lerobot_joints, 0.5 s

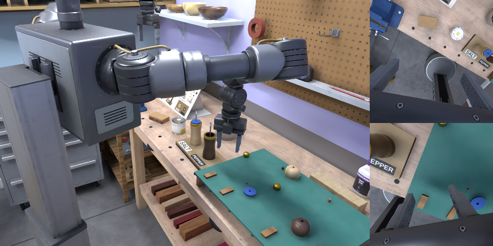R joints 97 39 -118 116 -67 -5 -36, 453 -276 163, 0 0 -100, 35 -94 0, 61. L joints 136 25 -131 88 -75 41 143, 555 289 468, 0 0 -100, 0 -100 0, 110. Torso joints 914. Base. Camera -319 -783 725, 65 61 -45, 69 -72 1
{"right_j1.pos": 97.0, "right_j2.pos": 39.2, "right_j3.pos": -117.5, "right_j4.pos": 116.3, "right_j5.pos": -66.8, "right_j6.pos": -5.2, "right_j7.pos": -35.6, "right_grip.pos": 55, "left_j1.pos": 136.1, "left_j2.pos": 25.3, "left_j3.pos": -130.5, "left_j4.pos": 87.9, "left_j5.pos": -75.2, "left_j6.pos": 41.2, "left_j7.pos": 143.0, "left_grip.pos": 100, "t1.pos": 913.7, "forward.pos": 0.0, "left.pos": 0.0, "turn_left.pos": 0.0}

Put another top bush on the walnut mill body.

{"right_j1.pos": 97.1, "right_j2.pos": 58.1, "right_j3.pos": -122.7, "right_j4.pos": 119.6, "right_j5.pos": -64.7, "right_j6.pos": -9.6, "right_j7.pos": -46.4, "right_grip.pos": 55, "left_j1.pos": 135.6, "left_j2.pos": 25.7, "left_j3.pos": -130.4, "left_j4.pos": 88.5, "left_j5.pos": -74.7, "left_j6.pos": 40.5, "left_j7.pos": 143.6, "left_grip.pos": 100, "t1.pos": 919.4, "forward.pos": 0.0, "left.pos": 0.0, "turn_left.pos": 0.0}
